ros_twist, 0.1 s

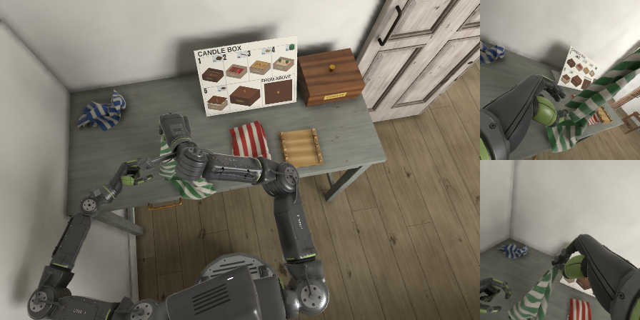R 545 105 1247, 36 34 -87, 92 0 39, 0, tips 12 41 125, 24 47 124, 9 54 125, -10 43 56, -22 42 51. L 523 222 1014, 1 -95 -31, -100 0 -4, 25, tips 15 -27 124, 24 -66 125, 7 -67 125, -10 -40 66, -21 -39 59. Base. Camera 104 -56 2052, 36 -5 -93, -17 -98 -2

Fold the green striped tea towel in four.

right_twist: {linear: {x: -0.004, y: 0.000, z: 0.002}, angular: {x: 0.00, y: 0.00, z: 0.00}}
right_gripper: {position: 0.000}
right_thumb: {thumb_x: 0.000, thumb_y: 0.000, thumb_z: 0.000}
right_index: {index_x: 0.000, index_y: 0.000, index_z: 0.000}
right_middle: {middle_x: 0.000, middle_y: 0.000, middle_z: 0.000}
right_ring: {ring_x: 0.000, ring_y: 0.000, ring_z: 0.000}
right_little: {little_x: 0.000, little_y: 0.000, little_z: 0.000}
left_twist: {linear: {x: -0.033, y: 0.006, z: -0.001}, angular: {x: 0.02, y: 0.10, z: 0.02}}
left_gripper: {position: 0.026}
left_thumb: {thumb_x: 0.000, thumb_y: 0.000, thumb_z: 0.000}
left_index: {index_x: 0.000, index_y: 0.000, index_z: 0.000}
left_middle: {middle_x: 0.000, middle_y: 0.000, middle_z: 0.000}
left_ring: {ring_x: 0.000, ring_y: 0.000, ring_z: 0.000}
left_little: {little_x: 0.000, little_y: 0.000, little_z: 0.000}
cmd_vel: {linear: {x: 0.000, y: 0.000}, angular: {z: 0.00}}
